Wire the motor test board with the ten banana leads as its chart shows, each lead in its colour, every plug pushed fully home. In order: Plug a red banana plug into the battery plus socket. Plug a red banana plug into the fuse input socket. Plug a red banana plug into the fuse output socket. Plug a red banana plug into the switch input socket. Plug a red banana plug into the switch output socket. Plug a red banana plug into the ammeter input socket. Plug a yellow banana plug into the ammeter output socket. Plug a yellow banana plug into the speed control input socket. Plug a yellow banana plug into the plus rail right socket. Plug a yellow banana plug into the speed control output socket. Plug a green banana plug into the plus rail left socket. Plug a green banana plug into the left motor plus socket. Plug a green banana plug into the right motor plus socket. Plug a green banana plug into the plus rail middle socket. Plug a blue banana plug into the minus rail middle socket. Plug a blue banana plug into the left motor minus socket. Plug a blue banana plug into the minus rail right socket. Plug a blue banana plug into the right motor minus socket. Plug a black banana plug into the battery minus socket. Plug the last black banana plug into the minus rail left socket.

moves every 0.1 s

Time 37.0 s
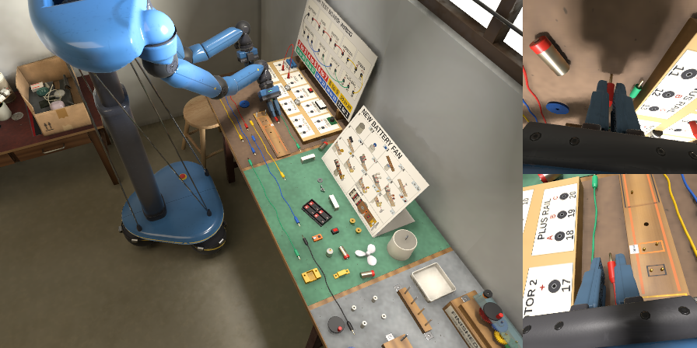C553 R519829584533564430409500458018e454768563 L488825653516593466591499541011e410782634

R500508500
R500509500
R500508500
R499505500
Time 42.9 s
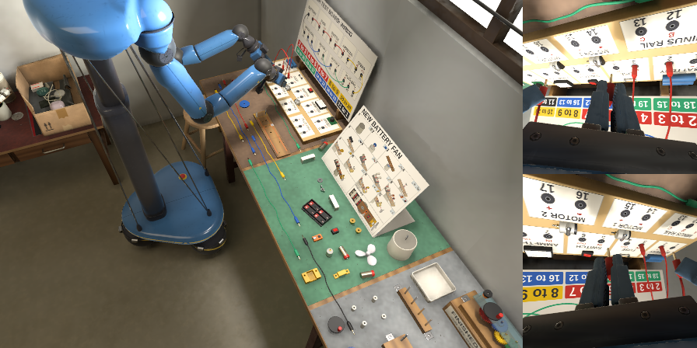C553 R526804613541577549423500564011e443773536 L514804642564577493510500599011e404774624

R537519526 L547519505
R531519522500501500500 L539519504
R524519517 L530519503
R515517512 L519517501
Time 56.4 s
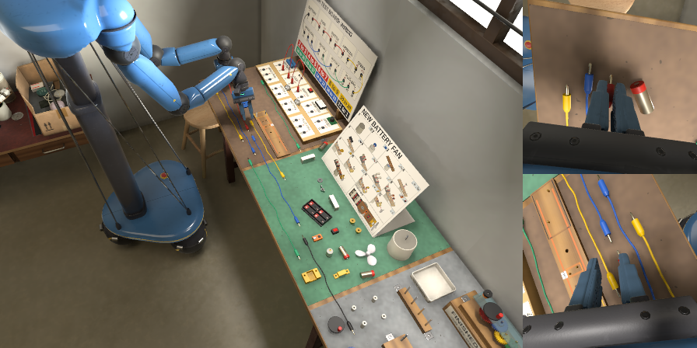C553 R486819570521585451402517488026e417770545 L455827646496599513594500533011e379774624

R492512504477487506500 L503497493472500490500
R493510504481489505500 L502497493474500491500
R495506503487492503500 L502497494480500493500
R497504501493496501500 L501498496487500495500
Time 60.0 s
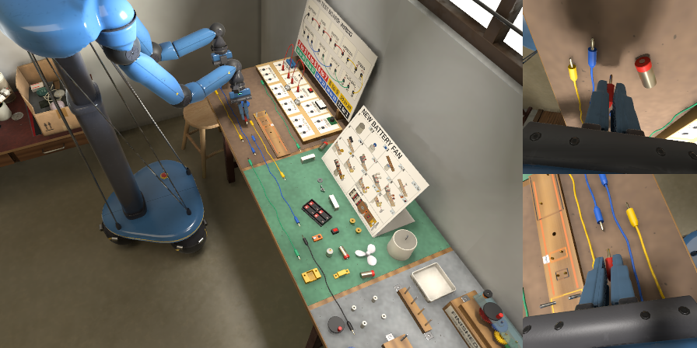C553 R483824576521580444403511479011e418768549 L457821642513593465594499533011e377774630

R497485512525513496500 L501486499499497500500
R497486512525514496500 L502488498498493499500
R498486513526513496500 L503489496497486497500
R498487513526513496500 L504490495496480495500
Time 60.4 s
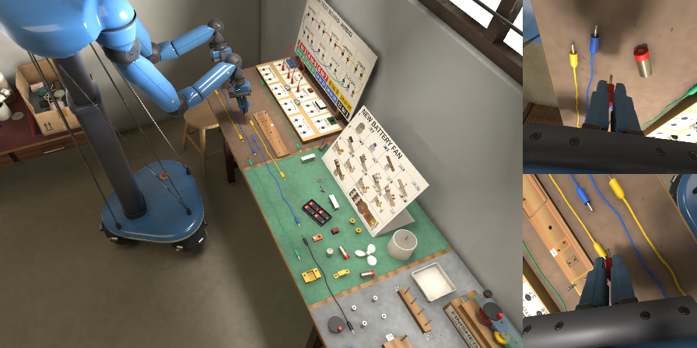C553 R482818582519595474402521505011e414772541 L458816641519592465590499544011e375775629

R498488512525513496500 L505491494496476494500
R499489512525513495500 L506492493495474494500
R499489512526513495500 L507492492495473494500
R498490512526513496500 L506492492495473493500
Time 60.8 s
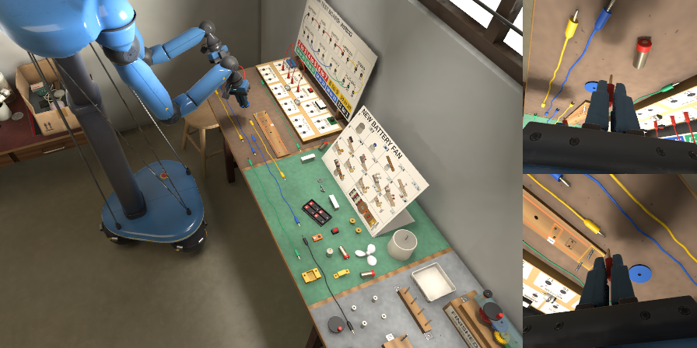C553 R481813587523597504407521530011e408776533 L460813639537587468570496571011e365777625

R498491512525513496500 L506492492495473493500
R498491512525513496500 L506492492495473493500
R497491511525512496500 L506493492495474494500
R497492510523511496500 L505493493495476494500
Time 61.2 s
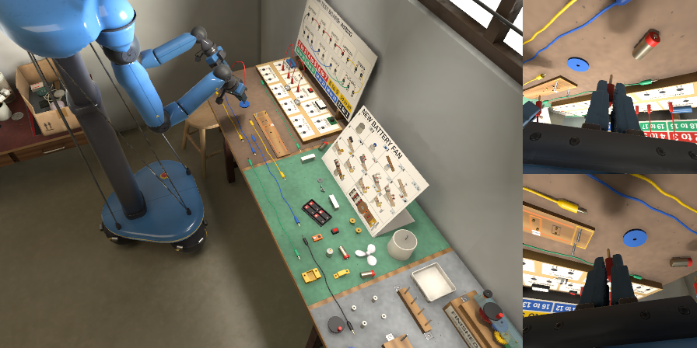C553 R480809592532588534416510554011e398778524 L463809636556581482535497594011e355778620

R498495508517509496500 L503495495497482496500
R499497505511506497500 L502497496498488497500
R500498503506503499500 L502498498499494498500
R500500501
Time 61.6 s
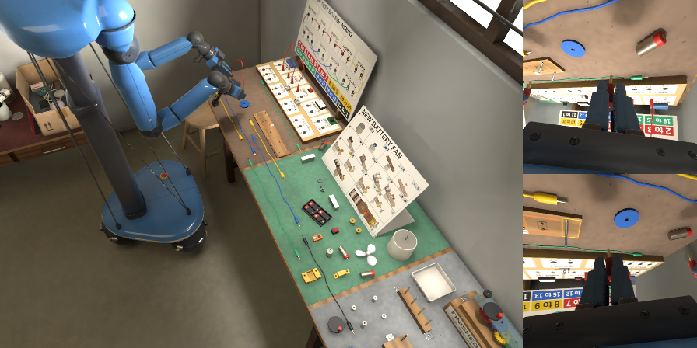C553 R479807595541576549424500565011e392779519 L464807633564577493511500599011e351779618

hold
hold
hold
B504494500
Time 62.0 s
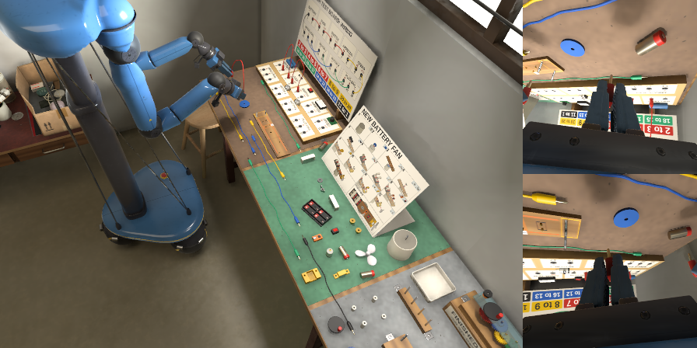C553 R479807595541577549424499565011e392779519 L464807633564577493511500599011e351779618

B512483500
B521471500
B527463500
B531457500
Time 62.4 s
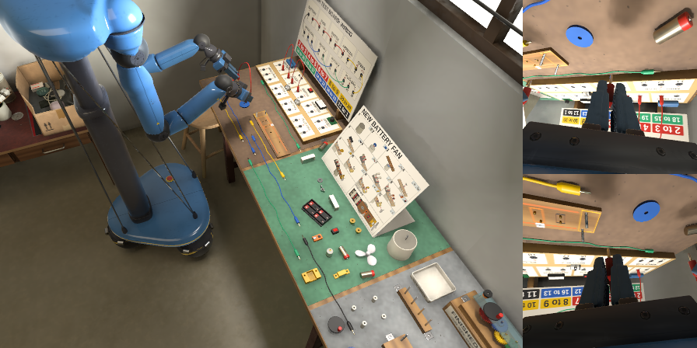C553 R490807588542577549424500565011e404779512 L475807626564576493511500599011e362779611

B533455500
B532457500
B527463500
B521472500
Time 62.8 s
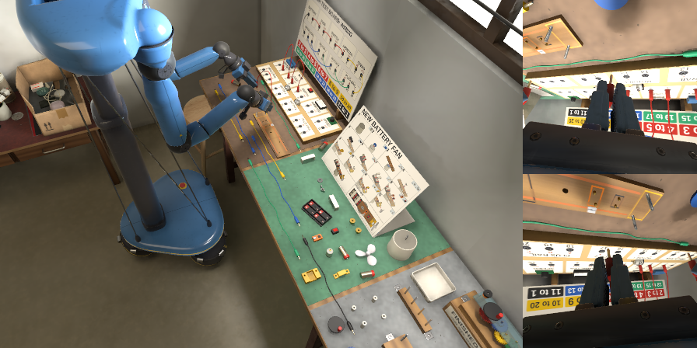C553 R509808576541577550424499565011e423779500 L494807614564577493511500599011e382779598

L497499502 B513482500
hold
hold
hold
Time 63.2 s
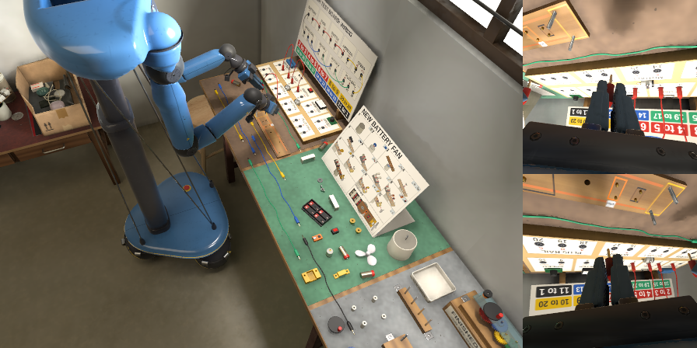C553 R516808572541577549424499565011e428779497 L501807610564577493511500599011e387779595

hold
hold
hold
hold
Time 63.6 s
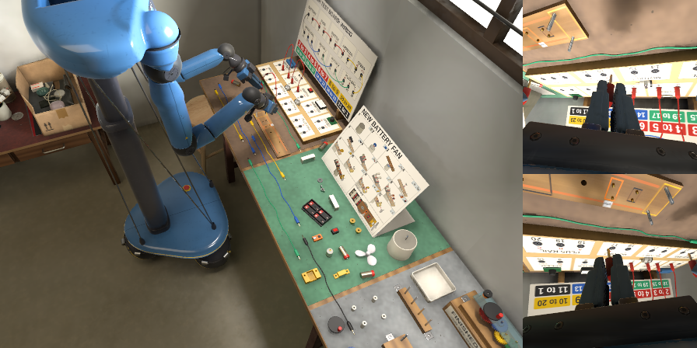C553 R515807572541577549424499565011e428779497 L500807611564577493511500599011e387779595

hold
hold
hold
hold
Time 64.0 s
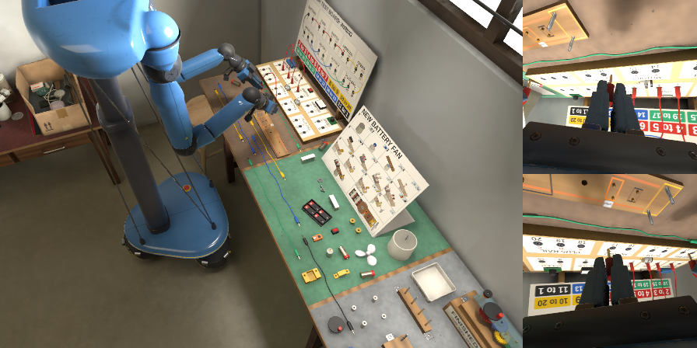C553 R515807572541577549424500565011e428779497 L500807611564577493511500599011e387779595

hold
R506501504 L508501501
R513502509 L516502503
R523503516 L527503505
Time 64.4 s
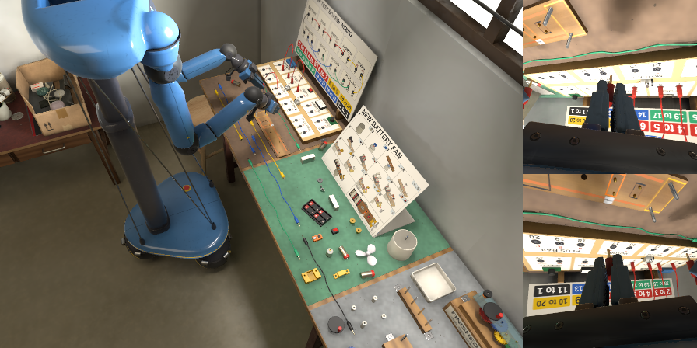C553 R518808574541577549424499565011e431778499 L503808611564577493511500599011e390779596

R532504522 L537504507
R537504525 L544505508
R539505526 L546505508
R539505526 L546504508
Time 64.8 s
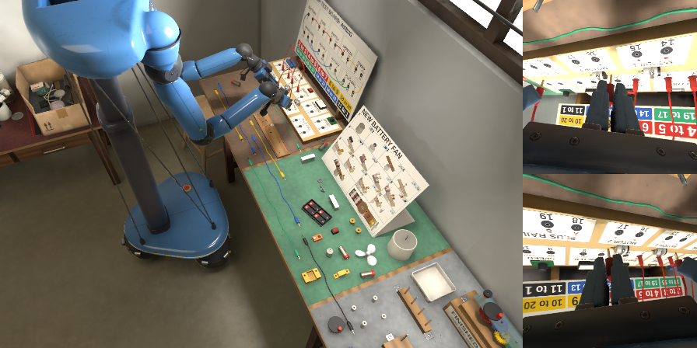C553 R533810585541577549424499565011e445775509 L522810614564577493511500599011e407776600

R538504525 L545504508
R536504525 L542505507
R533506523 L539506506
R525509519 L531509504
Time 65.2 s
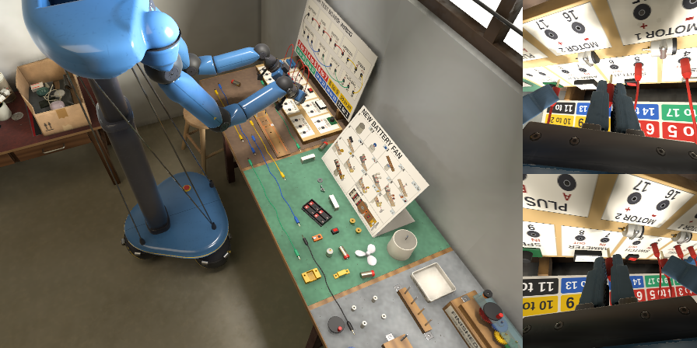C553 R548812595541577549424499565011e460768520 L539812617564577493511500599011e425769604

R517511514 L522511502
R509513509 L513513500
R505513506 L508513499
R502510504 L505510499
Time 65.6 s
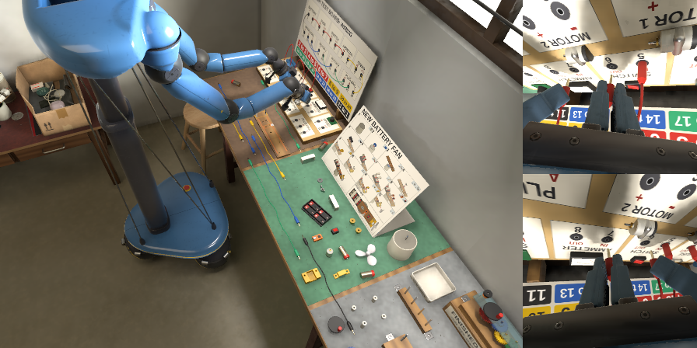C553 R555818600541577549424499565011e467763525 L548818618564577493511500599011e433765605

R502506503 L503506500
R501503501 L501503500
R500501500
hold
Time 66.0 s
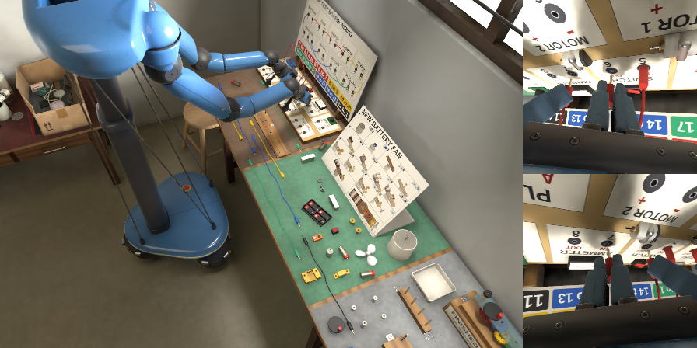C553 R556820601541577549424499565011e468762526 L549820618564577493511500599011e434765605

hold
hold
hold
L501500500
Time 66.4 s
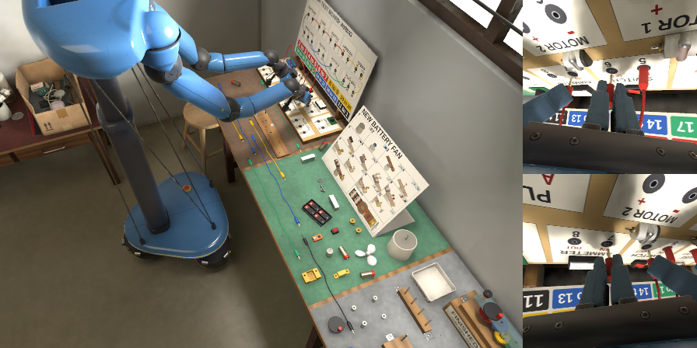C553 R556820601541577549424499565011e468763526 L549820618564577493511500599011e434765605

R501500500
hold
hold
hold
R499501499 L499501500
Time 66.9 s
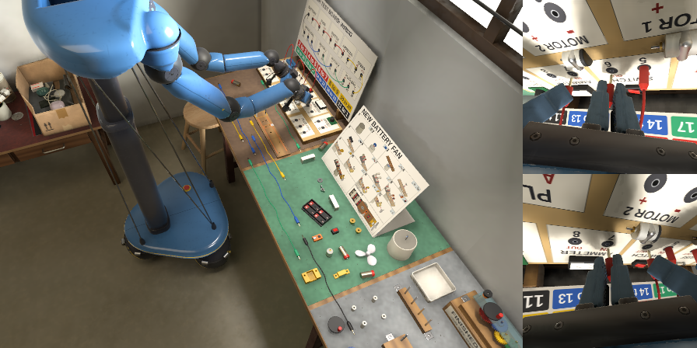C553 R556820601541577549424499565011e468762526 L549820618564577493511500599011e434764605

R499504499 L499504500
R499505499 L500505500
R500505500 L500505500
R500507500 L500506500
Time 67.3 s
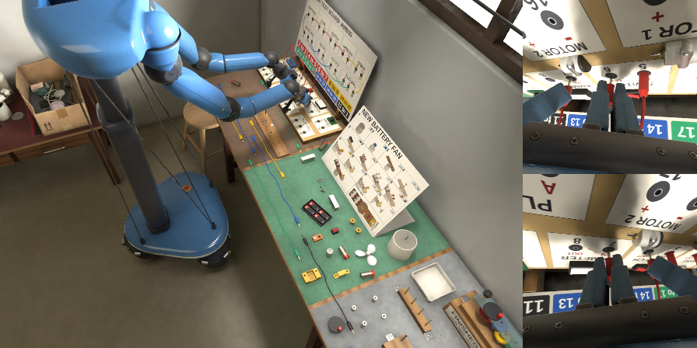C553 R556823601541577549424499565011e468762526 L549823618564576493511500599011e434764605

R500507500 L499507500
R499505499499500500500 L499505500
hold
hold
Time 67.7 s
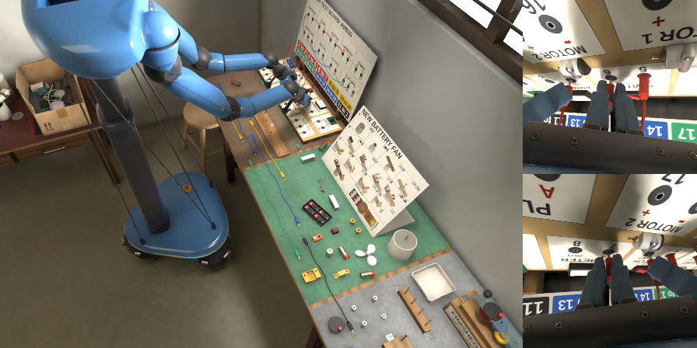C553 R556823601542576549424500565011e468762526 L549823618565576493511500599011e434764606

R499508499 L499509500500500502500
R498512498498500502500 L498513500500500503500
R498514498 L498514500
R498516497 L497517500500500503500
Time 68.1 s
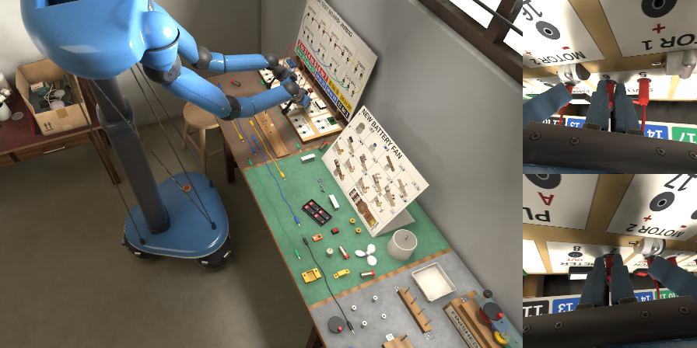C553 R556825601542576549424500565011e469761526 L549825618564576493511500599011e435763606

R498516497497500503500
hold
L497512500
hold
hold
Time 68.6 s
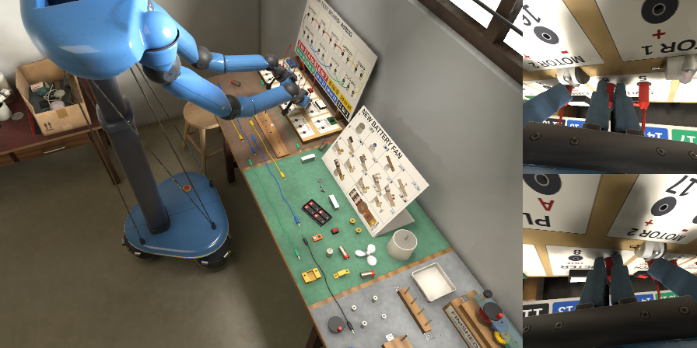C553 R556826601542576549424500565011e469761527 L549826618565576493511500599011e436763606

R499506499499500501500 L499506500500500503500
R500501500500500501511 L500501500500500501511
R500500500 L500500500
hold
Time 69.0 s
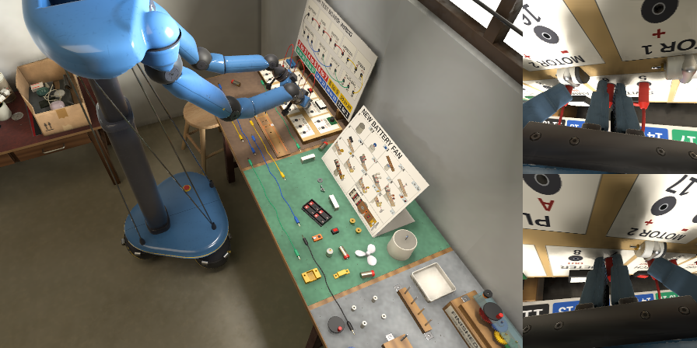C553 R556826601541577549424500565013e468762526 L549826618564576493511500599015e435764606

hold
hold
hold
R499499500 L499499500
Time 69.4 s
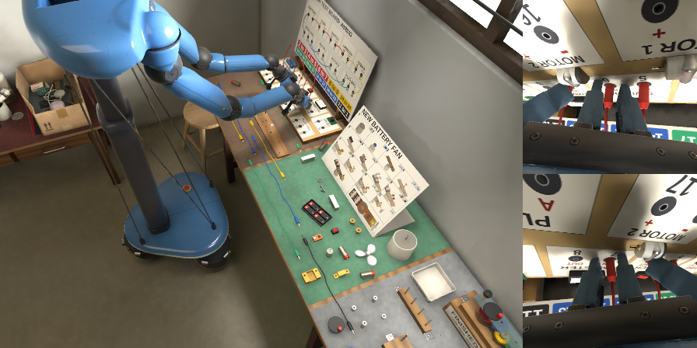C553 R556826601541577549424500565022e469762526 L549826618564577493511500599022e435764606

R498496497500500499500 L497496500
R495491494 L492492501
R489486488 L484486501
R484483481 L476482502
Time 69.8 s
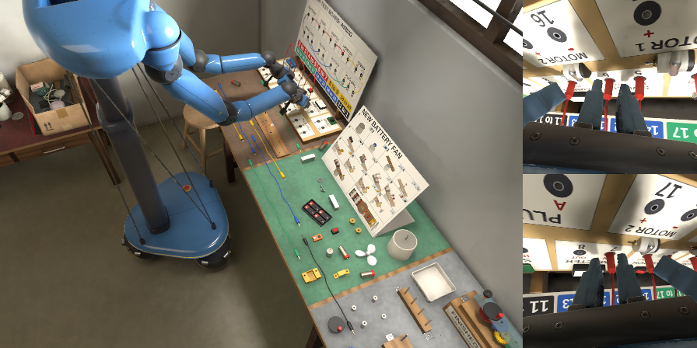C553 R552822597542577549424500565022e465765523 L544822618564577493511500599022e430767605

R477485473 L465485503
R472489467 L456489504
R468494462 L451493505
R466496459500499500504 L448496505500500500504
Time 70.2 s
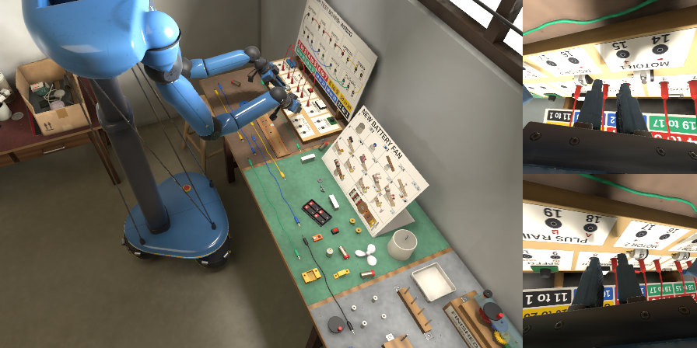C553 R540817582542576549424500565022e450774511 L525817621564577493511500599022e413774603

R467497459498499501500 L448498506501501501500
R470497461496498501500 L451497507502502504500
R477497465490496502500 L458497511505504508500
R485496469484494503500 L465497515509507513500
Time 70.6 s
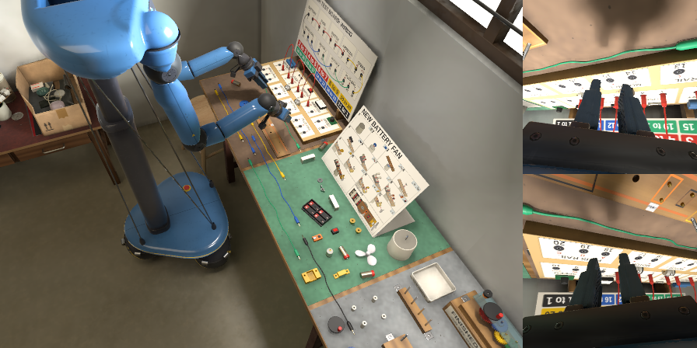C553 R529816567539581545422504562026e437778502 L506815624559580495514496599026e397778599

R492496473478491503500 L471496518513509518500
R496496474475489504500 L476495520515510520500
R497495475474489505500 L477495520516511521500
R496494476473490505500 L477495520516511522500
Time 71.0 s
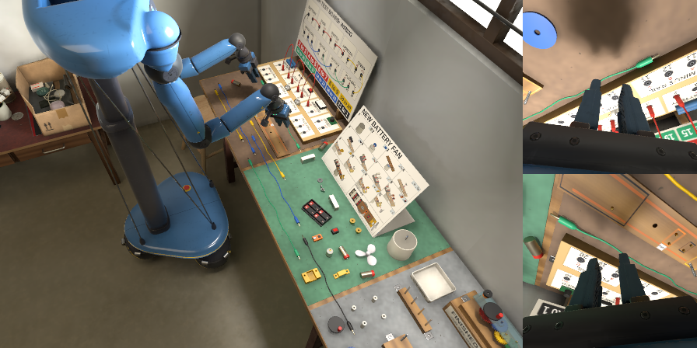C553 R526813554528595515412520543026e442777504 L493813633531595509534480592026e401777601

R496494477474490504500 L478494519516510521500
R497494479476490504500 L480494517514510519500
R498495484482493503500 L484496513511508515500
R499497490488495502500 L490497509507505511500
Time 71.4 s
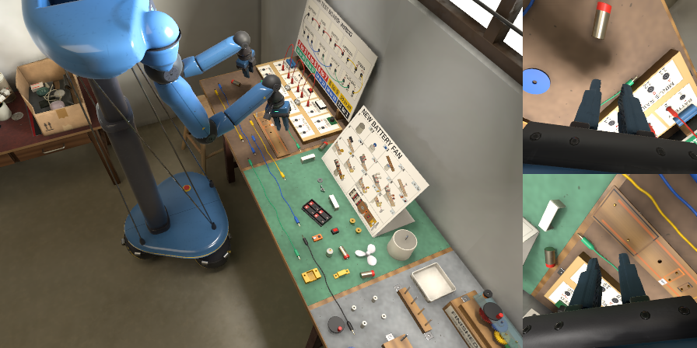C553 R524811547524597490407526526026e447775509 L486811639511597523550475583026e406776602

R499499495494497501500 L496498504504502506500
L499499501
hold
hold
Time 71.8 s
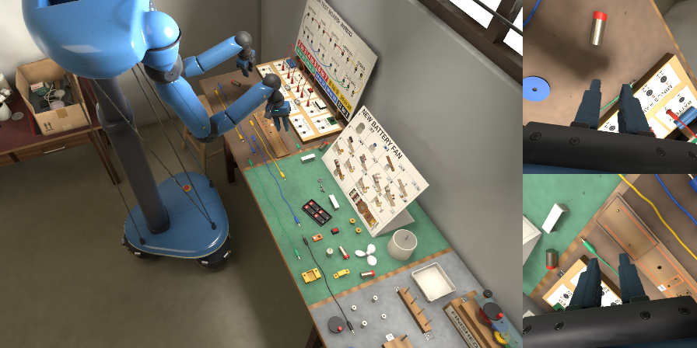C553 R524811546523596486406526522026e447775510 L485811640506596526553474581026e407776602

hold
B492502500
B478507500
B464511500
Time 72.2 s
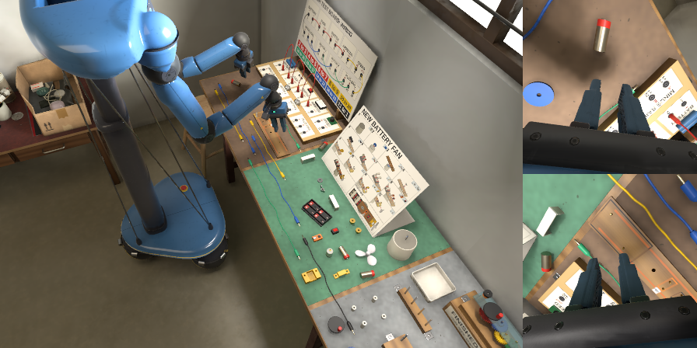C553 R521812545522596486406525522026e443775509 L482812640506596526553475581026e403776601

B454514501
B448516501
B449516501
R501500500 B455514501
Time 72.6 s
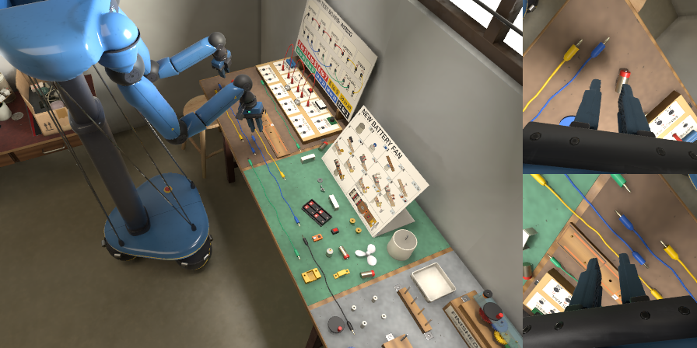C553 R494810544524596486406526522026e420775508 L454810638507596526552474581026e380776600

B466510501
B480506500
hold
hold
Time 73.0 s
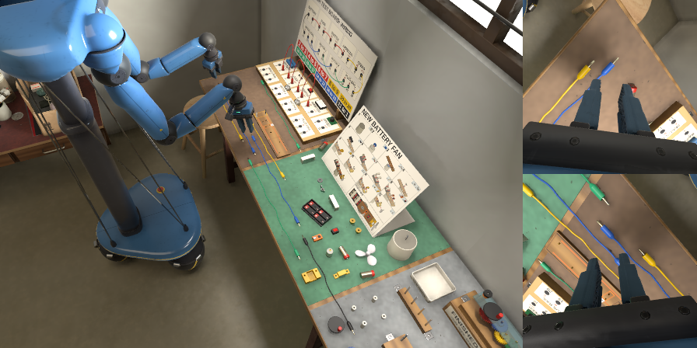C553 R487810543524596486406526522026e410775507 L447811638507596526552474581026e370776599

hold
hold
hold
hold
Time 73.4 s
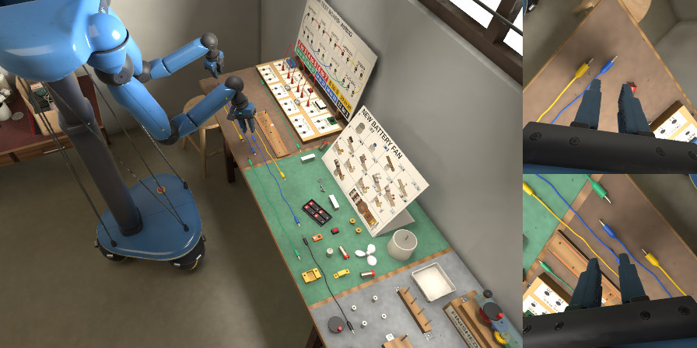C553 R487811543523596486406526522026e410775507 L447811638506596526552474581026e370776599

hold
hold
hold
R500501502 L500502499502502503505
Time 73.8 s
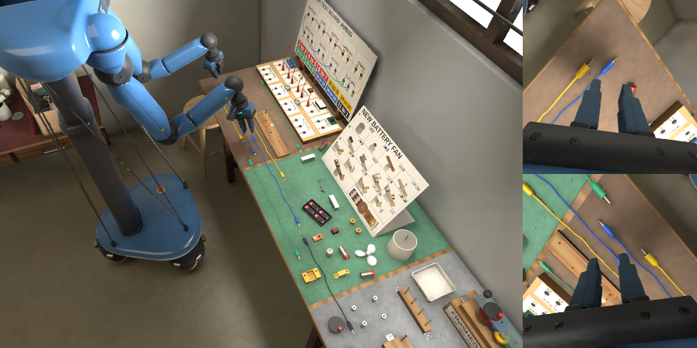C553 R487811543523596486406526522026e410775507 L447811638506596527553474581026e370776599

R498500503 L498504498504505507500
R497500506 L497507496507508512500
R497501508 L496511495510510516500
R497502509 L496513494512512519500
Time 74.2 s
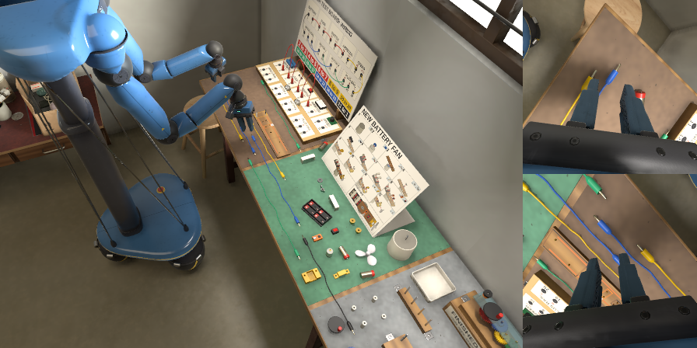C553 R486811546523596486406526522026e410775508 L446815636491592538568477570031e374775598

R497503510 L497513494513513520500
R497502510500499500500 L497513493513513520500
R497501509 L497513493512513520500
R498501506 L497513494512513519500
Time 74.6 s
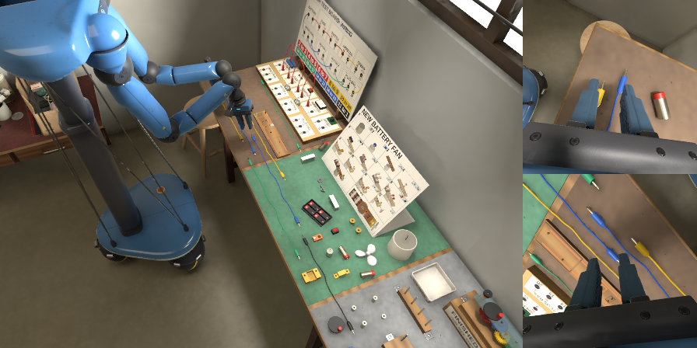C553 R485812550524596486406526521026e411774509 L445821633474577559585489551031e379773594

R499500503 L497512494511512517500
L498509495508509513500
L499506497505506509500
L499503498503503504500
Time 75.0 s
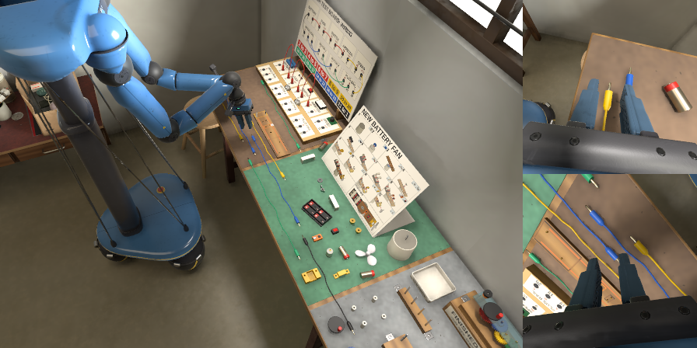C553 R485812551523596486406526521026e411774510 L444825631470564570592500540031e383772592

hold
R499500500 L499500500
hold
hold
hold
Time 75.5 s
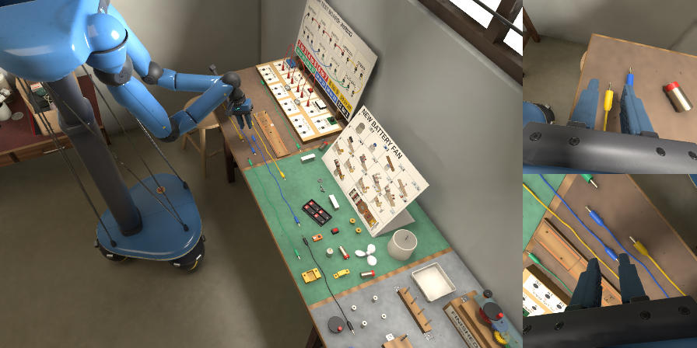C553 R485812551523596486406526521026e411774510 L444825631470564571592500539031e383772591

L501503501500501500487
L501507502500502500500
L501509502500502500500
L501510502499502500500
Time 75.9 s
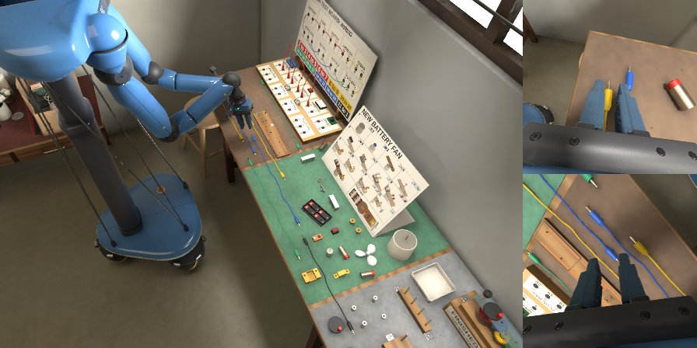C553 R485813551523596486406526521026e411774510 L444827632471564571593500537018e383772592

L500510501
L500509500500501500500
L500508500
L500507500
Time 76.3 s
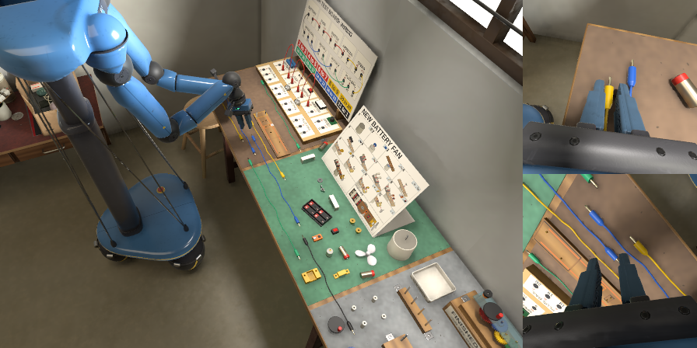C553 R485813551523596486406526521026e411774510 L444832632472564571593500536018e384772592

hold
L500501500
L500501500500500500483
hold
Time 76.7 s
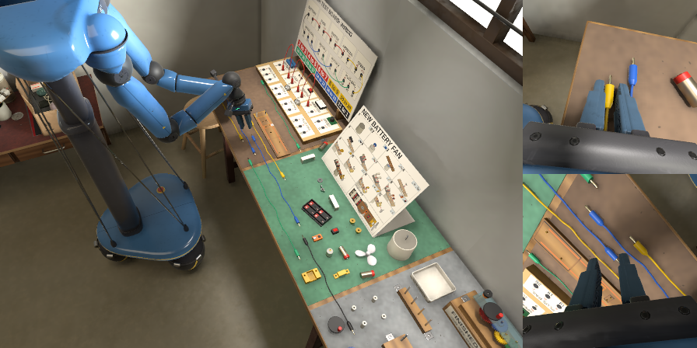C553 R485812551524596486406526521026e411774510 L444832632472564572593500536018e384772592

hold
hold
hold
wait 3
L499499499
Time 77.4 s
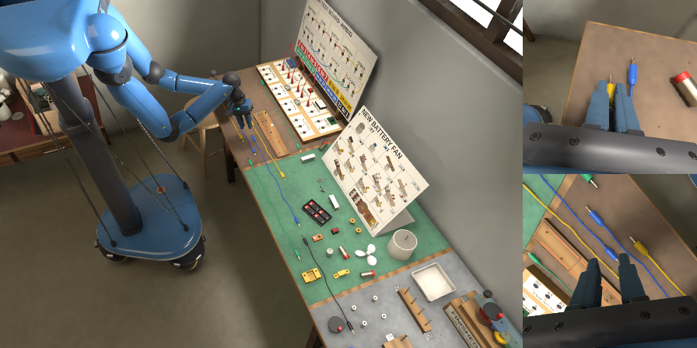C553 R485813551523596486406526521026e411774510 L444832632472564572593500536011e384772592

L500496499499500500500
L501492498497500499500
R500500500499500500500 L501491497493500498500
R499501500497498501500 L501492496486500495500
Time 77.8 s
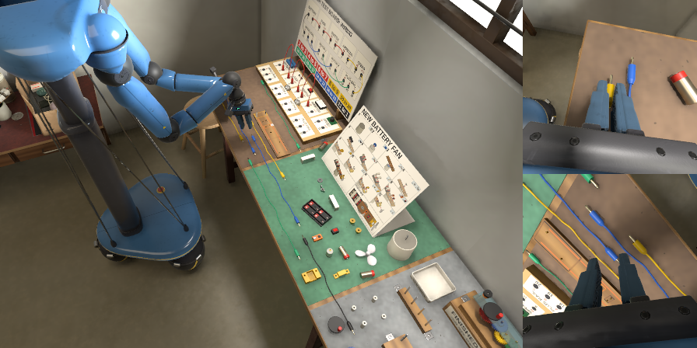C553 R485813551523596485406526520026e411774510 L445830631474571566593501536011e382772592

R497503501493496501500 L502493495480499492500
R495506502487492503500 L502495495475499490500
R493510503481489504500 L502497495472500489500
R492512504477486505500 L502497494471500489500
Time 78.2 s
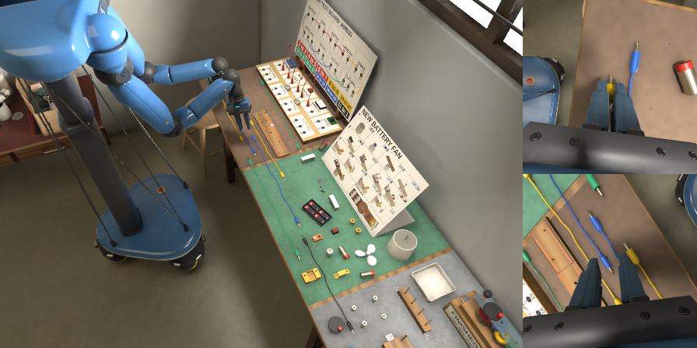C553 R482816551522592467403524501026e413773514 L446828629487593533593501536011e375775596

R491513504475485505500 L503497494471500489500
R490513504474485506500 L503497493471500488500
R491513504474485506500 L503496492472500488500
R492511504477486505500 L503496492473500489500
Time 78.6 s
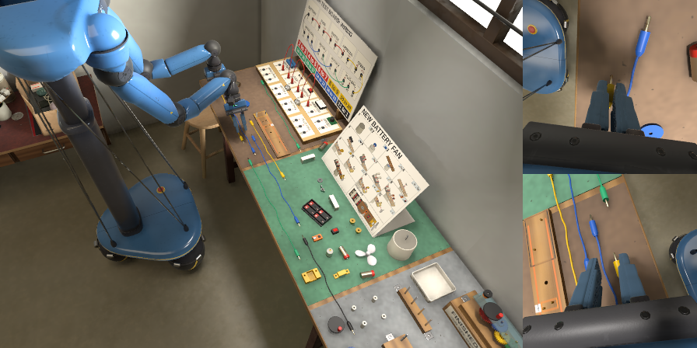C553 R479822553525575439404509472026e415768525 L447826626504600491593500536011e371775600

R493509503481488504500 L502497493474500491500
R495507502487491503500 L502498495480500493500
R497504502493495502500 L502498497487499495500
R499502501497498501500 L501498498494500497500
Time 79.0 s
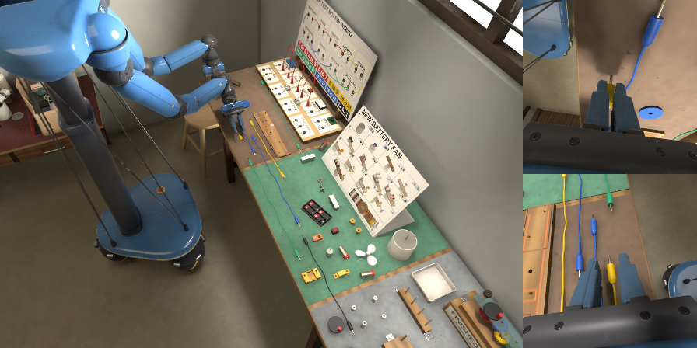C553 R477825554530565430408500461026e416765532 L448825624513593466593501536011e371775604

L500499499
L500500499500500500500
hold
R500500499500500500492
R501503499
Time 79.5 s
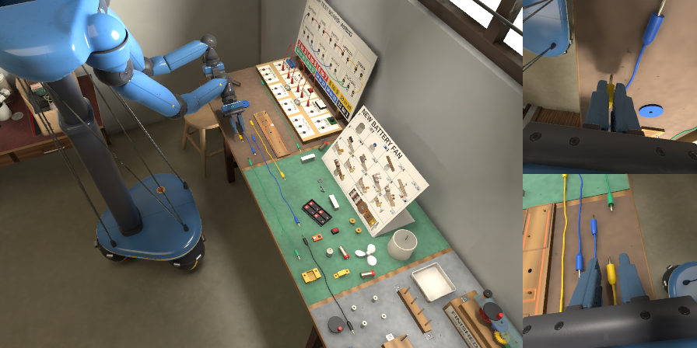C553 R477825554530564429408499460026e416765532 L448825624513593465593500536011e371775605

R502507500
R502509500501500499500
R501509499
R500510499
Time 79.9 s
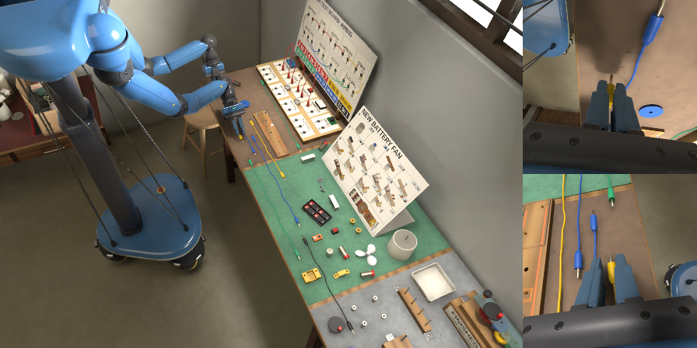C553 R478828554531564430408500460018e417764533 L448825624513593465593500536011e371775605

R500509500
R500508500
R500507500
R500504500
